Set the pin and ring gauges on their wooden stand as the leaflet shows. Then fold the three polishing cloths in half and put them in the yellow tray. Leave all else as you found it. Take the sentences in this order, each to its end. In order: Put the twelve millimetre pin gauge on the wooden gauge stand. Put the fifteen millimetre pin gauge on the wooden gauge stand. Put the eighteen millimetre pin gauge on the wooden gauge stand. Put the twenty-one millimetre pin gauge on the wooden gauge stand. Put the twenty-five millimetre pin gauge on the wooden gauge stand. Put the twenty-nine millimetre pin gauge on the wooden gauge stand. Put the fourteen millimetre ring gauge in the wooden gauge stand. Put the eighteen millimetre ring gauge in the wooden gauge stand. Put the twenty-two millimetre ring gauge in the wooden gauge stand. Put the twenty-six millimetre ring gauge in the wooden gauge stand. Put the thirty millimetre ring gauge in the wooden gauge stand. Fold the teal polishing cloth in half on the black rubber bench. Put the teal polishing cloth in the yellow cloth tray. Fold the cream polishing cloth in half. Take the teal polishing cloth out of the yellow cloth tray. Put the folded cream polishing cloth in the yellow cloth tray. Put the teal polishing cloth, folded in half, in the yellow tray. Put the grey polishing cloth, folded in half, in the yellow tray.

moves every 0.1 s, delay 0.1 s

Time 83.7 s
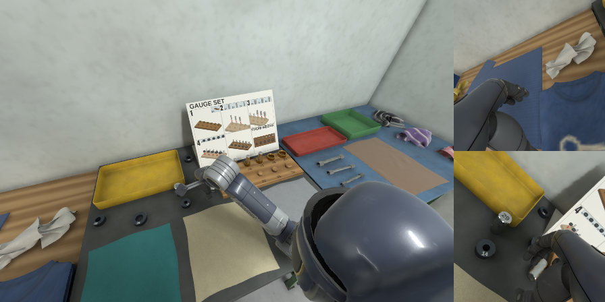C541 R481633344500600500453500588043t515518625i523576626m506576625r490540566l479539560e550630297 L360595239500600500571500429096t515512623i521394624m504394625r487393622l472396602e397598169 E466541

R503493502500492501500t500504500i500496500m500496500r500500501l501500500
R503491502500490500500t500507499i500496499m500496499r500500499
R503491503500489500500t501516496i500491498m500492498r500500498l500501498
R503492504500488500500t500499500i501500500m500499500r500500501l500501500e508492511
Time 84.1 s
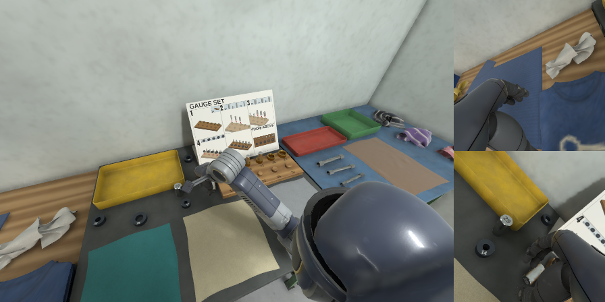C541 R482629345500600501442500581031t515525624i523570625m506572625r490540566l479539559e551629299 L360595239500600500571500429096t515512623i521394624m504394625r487393622l472396602e397598169 E466541

R503494504501488499500i500502501m500501501r500500501l500500501
R503496504503488499500
R502499503504489498500
R502501503505490497500
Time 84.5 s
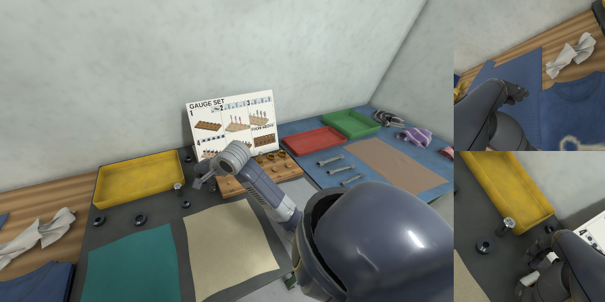C541 R483627347501600503428499570032t515524624i523570625m506571625r490540566l479539560e555626302 L360595239500600500571500429096t515512623i521394624m504394625r487393622l472396602e397598168 E466541

R502502503506489497500
R502503503506489497500
R502503502505490497500
R502503502505490497500
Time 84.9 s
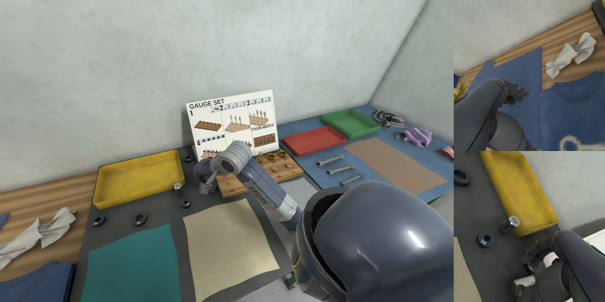C541 R483628349505599512418497557033t515523624i523570625m506571625r490540566l479539560e557626302 L360595239500600500571500429096t515512623i521394624m504394625r487393622l472396602e397598169 E466541

R502503503506489497500
R502503503506489497500
R502503503506489497500
R502503503506489497500
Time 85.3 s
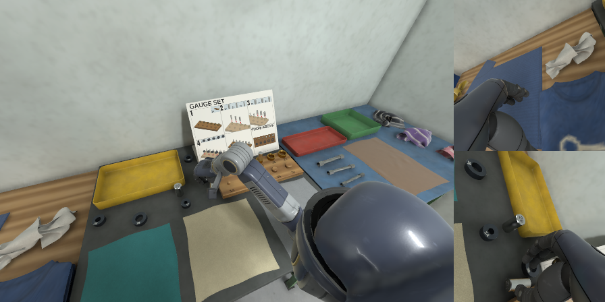C541 R484630351508597522409498542033t515523624i523570625m506571625r490540566l479539560e559626301 L360595239500600500571500429096t515512623i521394624m504394625r487393622l472396602e397598169 E466541

R503502503506490497500e508496501
R503503502505490497500
R503503503505490497500
R502503503506489497500
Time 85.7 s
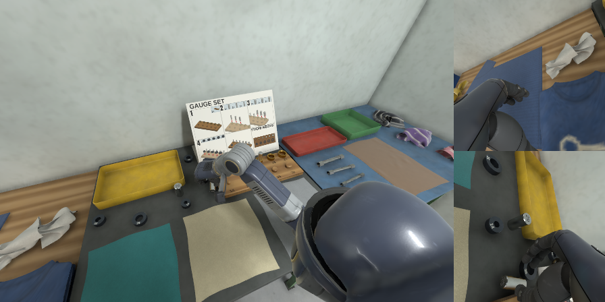C541 R485631353508595531404500527033t515523624i523570625m506571625r490540566l479539560e562625301 L360595239500600500571500429096t515512623i521394624m504394625r487393622l472396602e397598169 E466541

R502503503506489497500
R502503503505489497500
R502503503506490497500
R503503503506490497500
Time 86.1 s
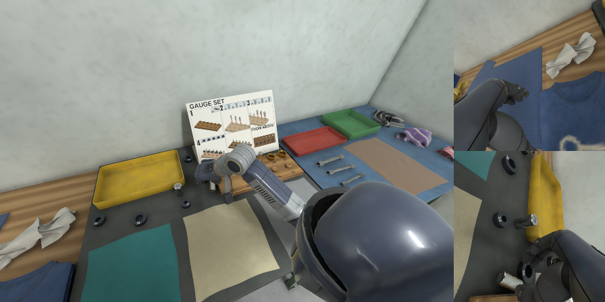C541 R485633355507591540401503511033t515523624i523570625m506571625r490540566l479539560e564624301 L360595239500600500571500429096t515512623i521394624m504394625r487393622l472396602e397598169 E466541

R503503502505490497500
R503503503505491497500
R502502502504493498500
R501501501503495498500
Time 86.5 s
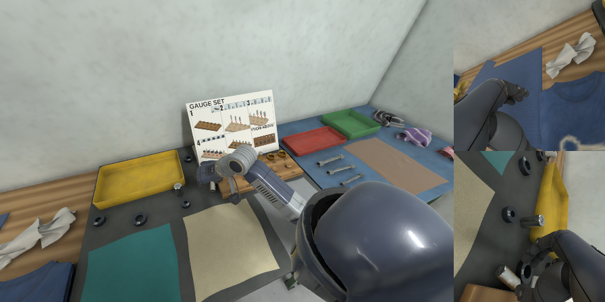C541 R486634356505587548400508497033t515523624i523570625m506571625r490540566l479539560e566623300 L360595239500600500571500429096t515512623i521394624m504394625r487393622l472396602e397598169 E466541

R501501500501497499500
hold
hold
hold
R501502500
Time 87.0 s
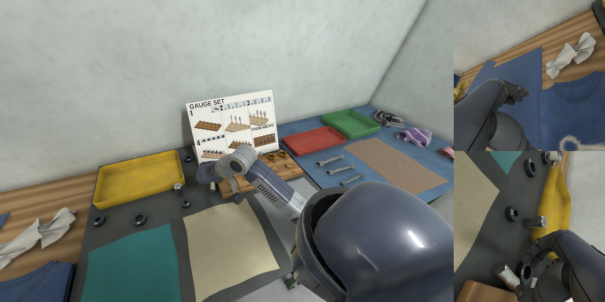C541 R486634357504587550401509493033t515523624i523570625m506571625r490540566l479539560e567622300 L360595239500600500571500429096t515512623i521394624m504394625r487393622l472396602e397598169 E466541

R501505499
R501508499
R500509499501500501500
R500508500
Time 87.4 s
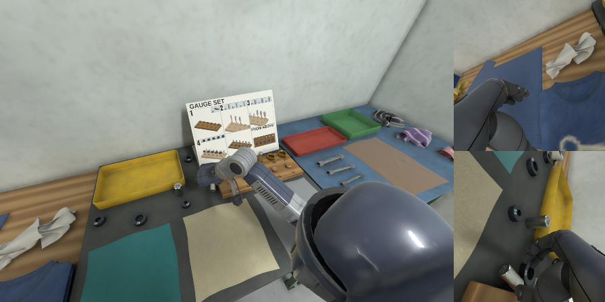C541 R486637357504587550401509494033t515523624i523570625m506571625r490540566l479539560e566623299 L360595239500600500571500429096t515512623i521394624m504394625r487393622l472396602e397598169 E466541

R501506500
R501503500
hold
hold
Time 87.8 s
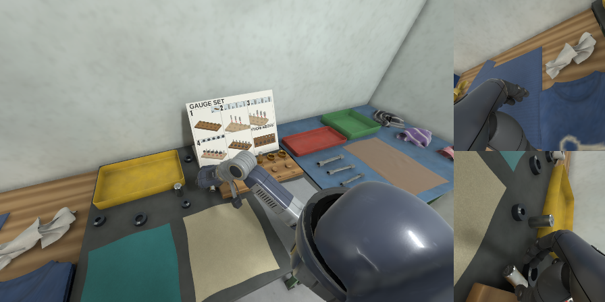C541 R486639357504586551401508493033t515523624i523570625m506571625r490540566l479539560e566625296 L360595239500600500571500429096t515512623i521394624m504394625r487393622l472396602e397598169 E466541

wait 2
R501501499
R501503499
R500505499
R500505499
R501505499
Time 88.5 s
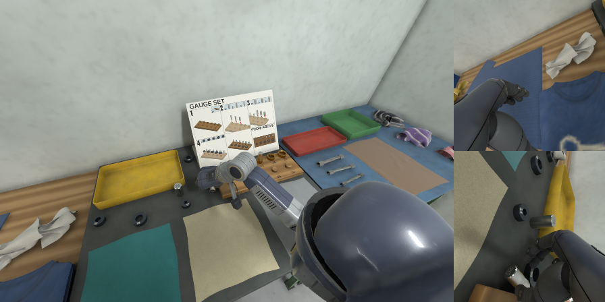C541 R486641357504586551401508493033t515523624i523570625m506571625r490540566l479539560e566626295 L360595239500600500571500429096t515512623i521394624m504394625r487393622l472396602e397598169 E466541

R502505500500501500500
R501506500
R500505499
R500504499
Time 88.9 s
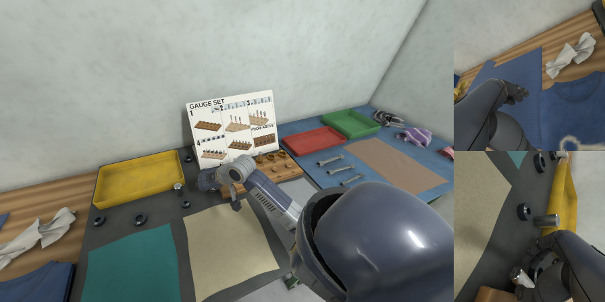C541 R486643357504586550401508494033t515523624i523570625m506571625r490540566l479539560e565627293 L360595239500600500571500429096t515512623i521394624m504394625r487393622l472396602e397598169 E466541

R501504500
R501504500
R500502499
hold
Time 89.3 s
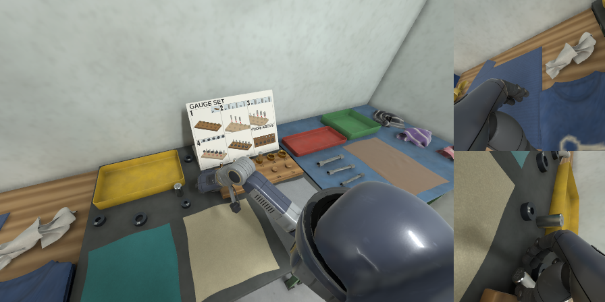C541 R485645356504586550401508494033t515523624i523570625m506571625r490540566l479539560e565627292 L360595239500600500571500429096t515512623i521394624m504394625r487393622l472396602e397598169 E466541

hold
R501501500i500498500m500499500
R502501500t501504500
R502501500t501514497i500494498m500494498r500500498l500500498
R502502500t503524493i499490497m500490496r500500497
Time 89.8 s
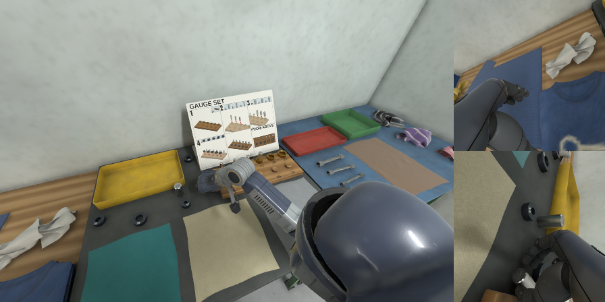C541 R485645356504586551401509494032t514523624i523569625m506570625r490540566l479539560e565627292 L360595239500600500571500429096t515512623i521394624m504394625r487393622l472396602e397598169 E466541

Rt504529489i499487496m499487495r500500497l501500497
Rt504524491r500500497
Rt504524491i498486496m499491497r500500497l501501497
Rt504523492m500491497r500500497
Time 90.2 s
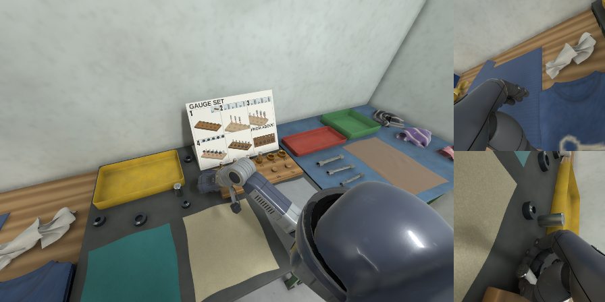C541 R486646357505586551401509494018t514532622i524565624m506564623r490540563l479539557e565627292 L360595239500600500571500429096t515512623i521394624m504394625r487393622l472396602e396598169 E466541

Rr500500497l500500498
R500501500t505524491r500501497l500500498
hold
Rr500501498l500501498
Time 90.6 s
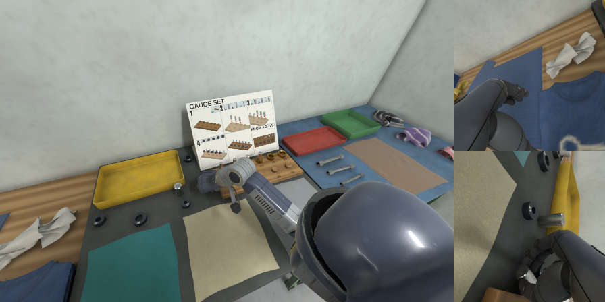C541 R486646357505586551401509494017t514532623i523565624m506563623r490540559l479540553e565627292 L360595239500600500571500429096t515512623i521394624m504394625r487393622l472396602e396598169 E466541

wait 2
R500500499r499501499l500501499
R499498499
R499496498
R499494497t504526490i498483495m500489496r500502499
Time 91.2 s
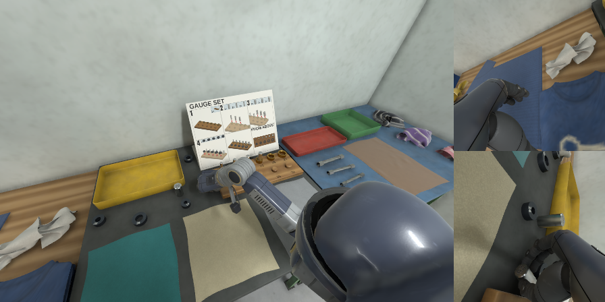C541 R485645356504586550401509494017t514532623i523565625m506563623r490542557l478542551e565627292 L360595239500600500571500429096t515512623i521394624m504394625r487393622l472396602e396598169 E466541

R500493497e503497505
R501494497
R502496498
hold
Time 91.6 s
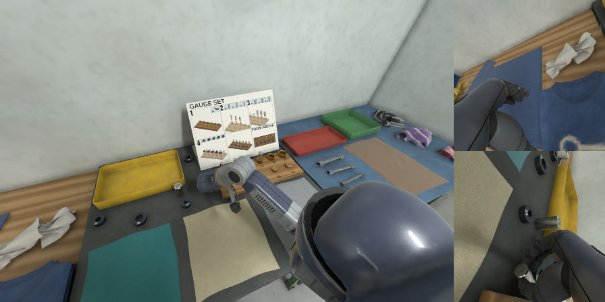C541 R485643355504586550401508494017t514532623i523565625m507563624r490543556l478542551e565626293 L360595239500600500571500429096t515512623i521394624m504394625r487393622l472396602e397598168 E466541

hold
hold
Re505495505
Re515487513
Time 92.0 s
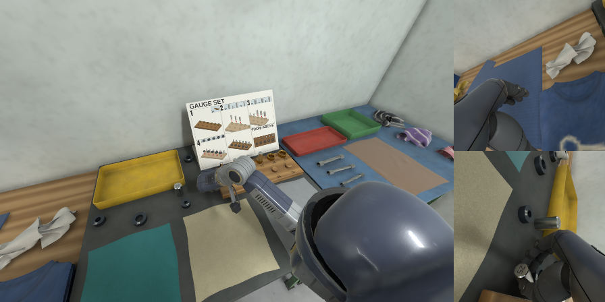C541 R485643355504586550401508494016t514533623i523565625m507562624r490543556l478542551e566626293 L360595239500600500571500429096t515512623i521394624m504394625r487393622l472396602e397598169 E466541

R501499499e521480519
Rm499489495e522476521
Re520473521
Re518472520
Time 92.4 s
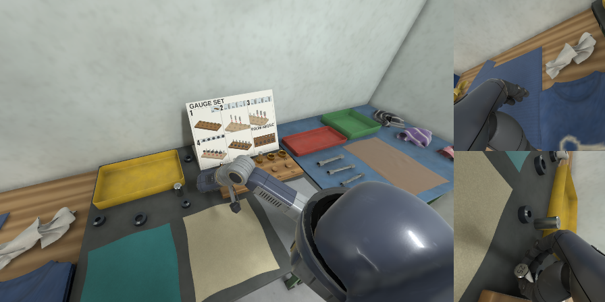C541 R485643355504586550401508494016t514533623i523565625m506562624r490543556l478542551e574619300 L360595239500600500571500429096t515512623i521394624m504394625r487393622l472396602e396598168 E466541

Re516471520
Re514469521
Re509476515
hold
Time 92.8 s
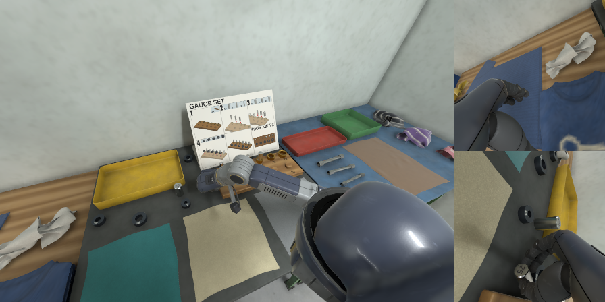C541 R485643355504586550401509494016t514533623i523565625m506562624r490543556l478542551e581606309 L360595239500600500571500429096t515512623i521394624m504394625r487393622l472396602e396598168 E466541

hold
hold
R499498499498502500500
R498497498495505500500t505524491m499489495
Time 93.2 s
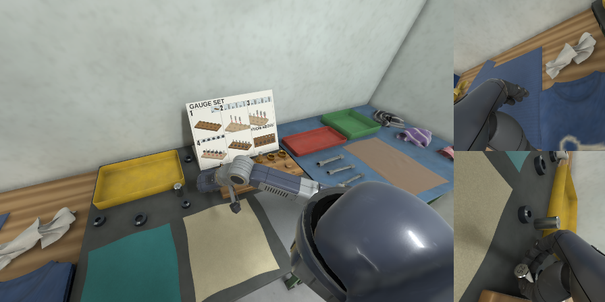C541 R485643355505586550400508495016t514533623i523565625m506562624r490543556l478542551e582603310 L360595239500600500571500429096t515512623i521394624m504394625r487393622l472396602e397598168 E466541

R496495498492508500500
R496494498490511501500
R496494498490512501500
R495493498489513502500
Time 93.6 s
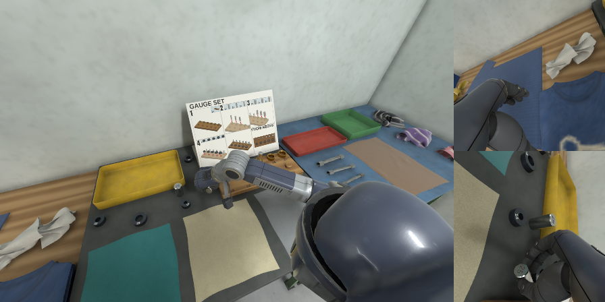C542 R484641354510592538401507507016t514532623i523565625m505561624r490543556l478542551e578604313 L360595239500600500571500429096t515512623i521394624m504394625r487393622l472396602e397598168 E466541

R495493498489513503500
R496494499489513503500
R497494500489513503500
R498494500489513504500
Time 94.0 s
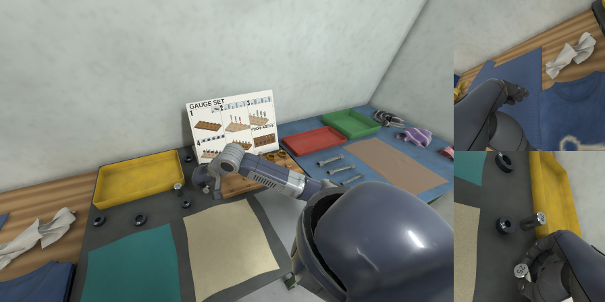C542 R481639353511598519404506526016t515532623i523565625m505561624r490543556l478542551e574606316 L360595239500600500571500429096t515512623i521394624m504394625r487393622l472396602e397598168 E466541

R498495500490513505500
R499496500490513505500
R499496500490513505500e498503499
R500497500490513506500t503525490i498482493e500504497
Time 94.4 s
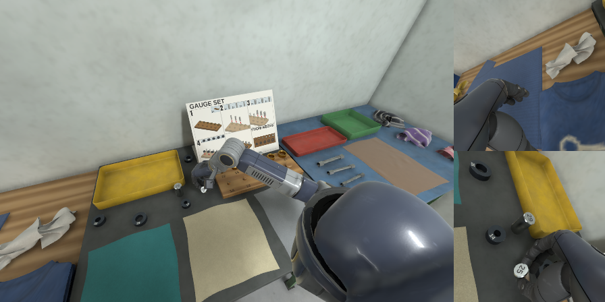C542 R480638353506600501410505544015t515532623i523565625m505561624r490543556l478542551e571608316 L360595239500600500571500429096t515512623i521394624m504394625r487393622l472396602e397598168 E466541

R501497500491512507500
R502497500491513507500
R502497500492513507500
R502498499492513508500
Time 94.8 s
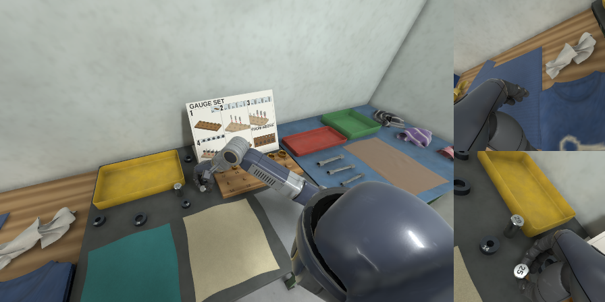C542 R480637352494599487420503560015t514532623i523564625m505561624r490543556l478542551e571610313 L360595239500600500571500429096t515512623i521394624m504394625r487393622l472396602e397598168 E466541

R503498499492513509500
R504498499492513509500
R504498499493513509500
R504499499494513509500
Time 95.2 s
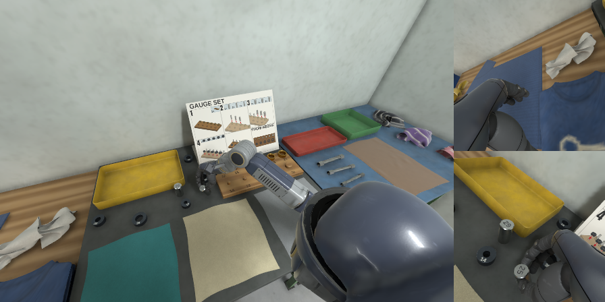C542 R480636352477595478433501574015t513532623i523564625m505561624r490543556l478542551e571616306 L360595239500600500571500429096t515512623i521394624m504394625r487393622l472396602e397598168 E466541

R505500498494513510500
R505500497494513510500e499515474
R505500496495513510500e497515472
R506500496495512510500
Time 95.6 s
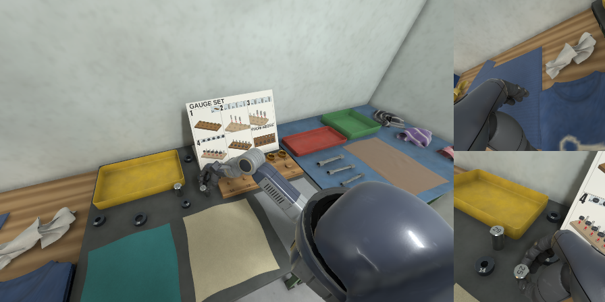C541 R481636351459588476450499586015t513532623i523564625m505561624r490543556l478542551e570623295 L360595239500600500571500429096t515512623i521394624m504394625r487393622l472396602e397598168 E466541

R507501495496512511500
R506501494496513511500
R506501495497513511500e479515458
R505500496498512510500e507500472
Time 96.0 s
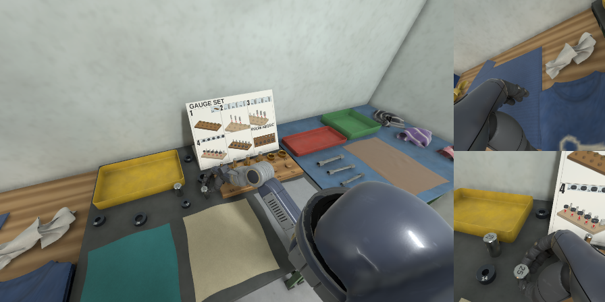C541 R483637349440578481468498595015t513532623i523564625m505561624r490543556l478542551e564631279 L360595239500600500571500429096t515512623i521394624m504394625r487393622l472396602e396598169 E466541

R504499497499510508500e549477501
R505502496499507506500e572457523
R505502495499505505500t506525491e555460520
R504501496499505505500e527477507
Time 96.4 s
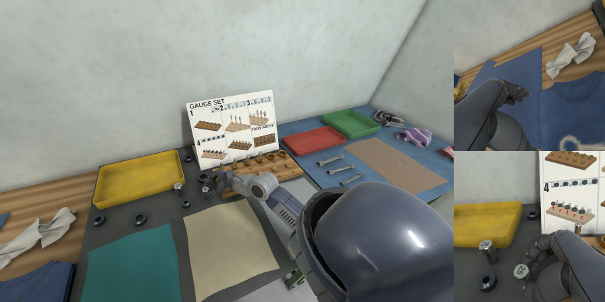C541 R484637348430571489481496598015t513532623i523564625m505561624r490543556l478542551e580623276 L360595239500600500571500429096t515512623i521394624m504394625r487393622l472396602e396598169 E466541

R503500497499506505500e517485501
R503500496500506506500e518481504
R502500496500504505500e515484505
hold
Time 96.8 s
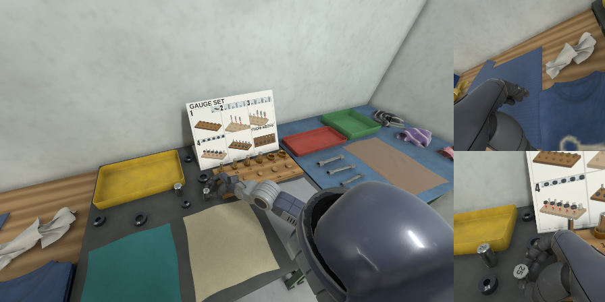C541 R485637347424565495490495599015t514532624i523564625m505561623r490543556l478542551e590614278 L360595239500600500571500429096t515512623i521394624m504394625r487393622l472396602e397598169 E466541

hold
hold
R501499499
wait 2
R500498500500500498500e499499506
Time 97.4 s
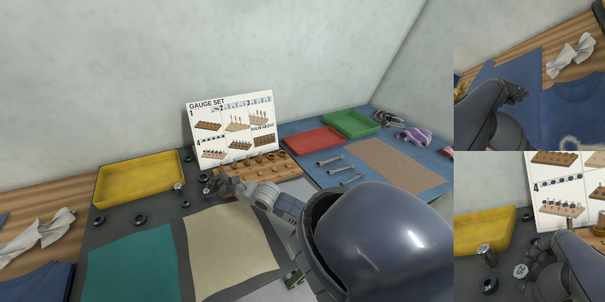C541 R485637347423564495491496599015t514532624i523564625m505561623r490543556l478542551e592612279 L360595239500600500571500429096t515512623i521394624m504394625r487393622l472396602e396598169 E466541

R498498500499500495500e499498512
R497498500499500493500
R497498500499500493500e496498517
R497498500499500494500
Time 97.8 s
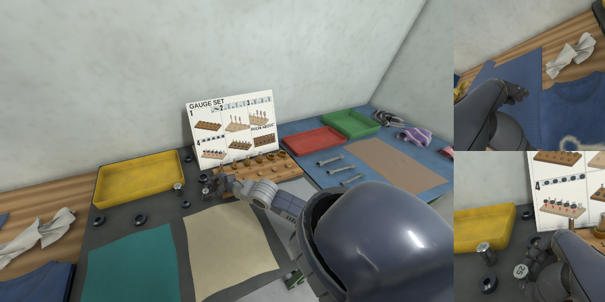C541 R484637347428569495490498599015t514532624i523564625m505561623r490543556l478542551e591612282 L360595239500600500571500429096t515512623i521394624m504394625r487393622l472396602e396598169 E466541

R499498500499500496500
hold
R501499499500500499500
hold
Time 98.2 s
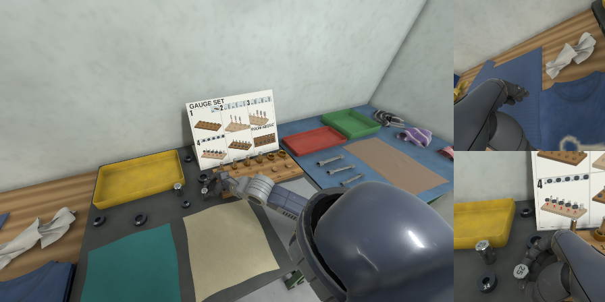C541 R483637347432573493490500600015t514532624i523564625m505561623r490543556l478542551e590611287 L360595239500600500571500429096t515512623i521394624m504394625r487393622l472396602e396598169 E466541

hold
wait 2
R500499499
hold
hold
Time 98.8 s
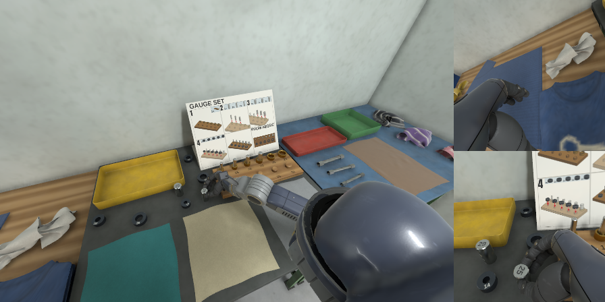C541 R483637347433574493490500600015t514532624i523564625m505561623r490543556l478542551e589611287 L360595239500600500571500429096t515512623i521394624m504394625r487393622l472396602e396598169 E466541

hold
R501500499
hold
R501501500
R501501500
R501501499
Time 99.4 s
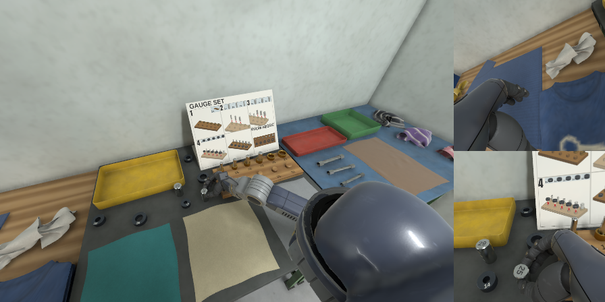C541 R483638347433574493490500600015t514532624i523564625m505561623r490543556l478542551e589612287 L360595239500600500571500429096t515512623i521394624m504394625r487393622l472396602e396598169 E466541

hold
R501501499
R500502499
hold
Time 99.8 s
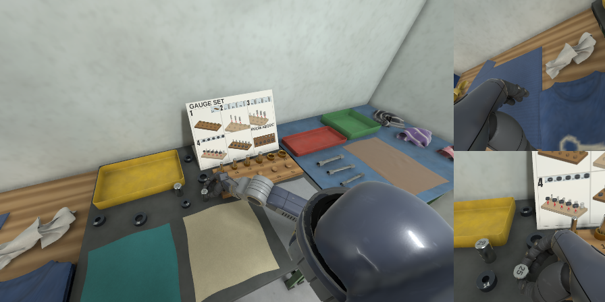C541 R483638347432573494490500600015t514532624i523564625m505561623r490543556l478542551e589612287 L360595239500600500571500429096t515512623i521394624m504394625r487393622l472396602e396598169 E466541

R501499500
hold
hold
hold
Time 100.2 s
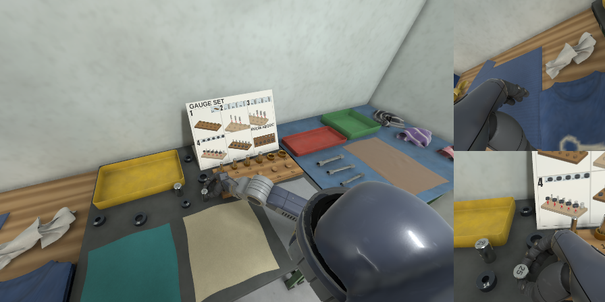C541 R483638347432573493490500600015t514532624i523564625m505560623r490543556l478542551e589612287 L360595239500600500571500429096t515512623i521394624m504394625r487393622l472396602e396598169 E466541

hold
hold
R500500499t504521492i498486495m500493497
Rt501508498i499495499m500497499
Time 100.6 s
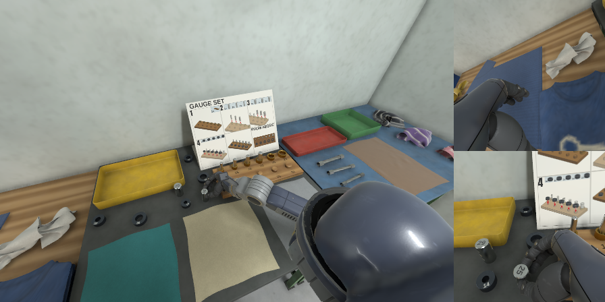C541 R483638347433573493490500600015t514532624i523564625m505561623r490543556l478542551e589612287 L360595239500600500571500429096t515512623i521394624m504394625r487393622l472396602e396598169 E466541

Rt500499500i500501500m500501500
Rt500498500i500502500m500502500
Rt500497500i500503500m500504500
Rt500496500i500504500m500505500
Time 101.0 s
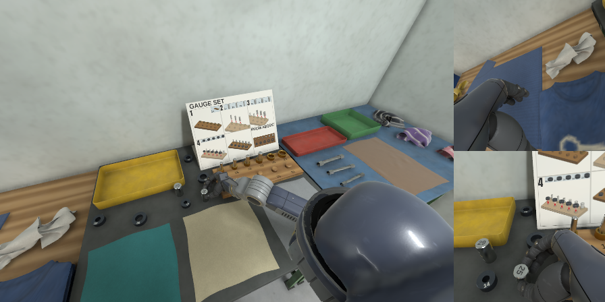C541 R483638347432573493490500600020t514529624i523566625m505562623r490543556l478542551e589612287 L360595239500600500571500429096t515512623i521394624m504394625r487393622l472396602e396598169 E466541

Rt501487500i500511500m500512501r500500503l500499503
Ri500509500m500511501r500498506
Rt501492500m501509501r500496505l501498506
Rm501504501r500498505
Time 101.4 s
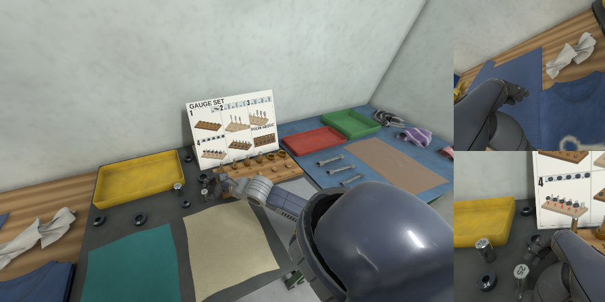C541 R483638347433574493490500600042t514518624i523576625m506574624r490542560l478541554e589612287 L360595239500600500571500429096t515512623i521394624m504394625r487393622l472396602e396598169 E466541

Rr500501503l500500503
Rr500501503l500500502
Rr500500502
hold
Rr500499501l501500501
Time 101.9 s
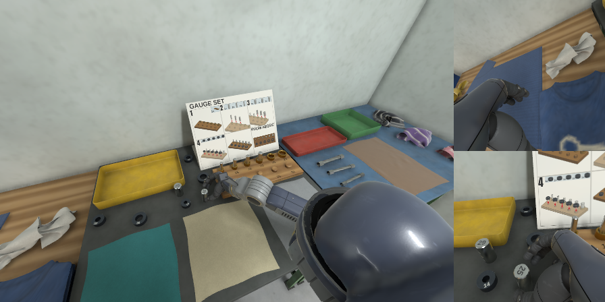C541 R483638347433573493490500600045t515517624i523577625m506577625r490541565l478539559e589612287 L360595239500600500571500429096t515512623i521394624m504394625r487393622l472396602e396598169 E466541

hold
R500499499500500498500
R500499499501499495500
R499499499502498493500i501500500
R499499500502498491500
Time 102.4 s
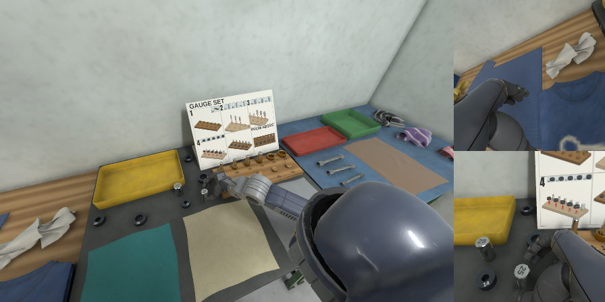C541 R482638347436577493489499599045t515517624i523577625m506577625r490540566l479539559e589612289 L360595239500600500571500429096t515512623i521394624m504394625r487393622l472396602e396598169 E466541

R498498500502499489500
R497498499502498488500
R497499498502498487500
R498499498503498487500
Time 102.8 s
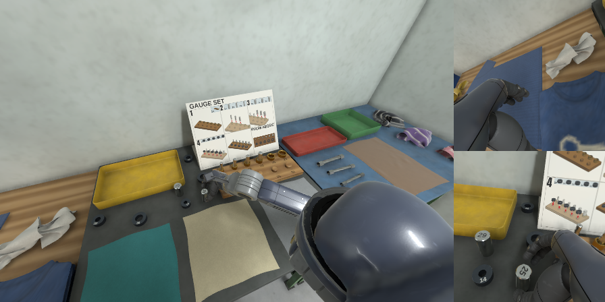C541 R482638347450587494486499599045t515517624i524576625m506577625r490540566l479539559e585611297 L360595239500600500571500429096t515512623i521394624m504394625r487393622l472396602e396598169 E466541

R498498499503497487500
R498498499502497487500
R497499499502498488500
R497500499503498488500e483488526
